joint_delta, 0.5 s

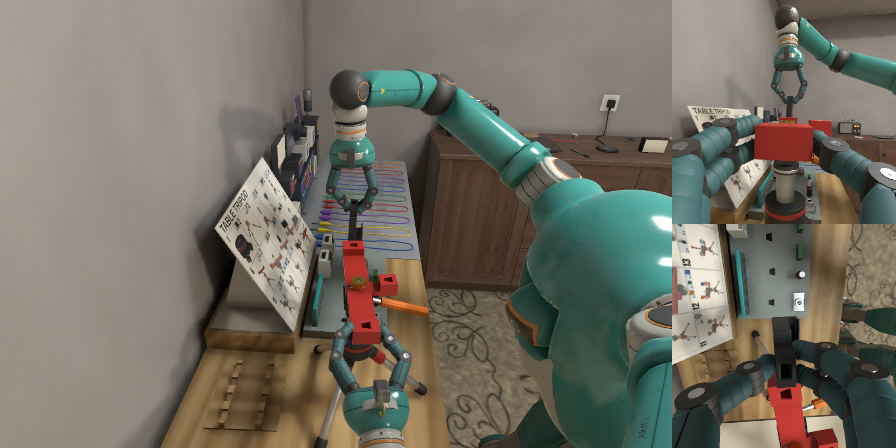R joints 135 69 -87 95 -60 100 53, 476 -189 343, -7 0 -100, -100 -4 7, 9, tips 0 -13 144, 12 13 146, -12 13 146. L joints 97 84 -110 114 52 65 110, 442 127 277, 16 -93 34, -98 -18 -3, 35, tips 0 27 145, 12 -26 146, -12 -25 146. Torso joints 417. Base. Camera 453 655 747, 6 -88 -47, -100 -8 1

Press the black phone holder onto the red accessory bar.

R602386533404582582565491t500531481i500475487m500473486 L496499501502504500490485t500465485i500529488m500528489 B500500500
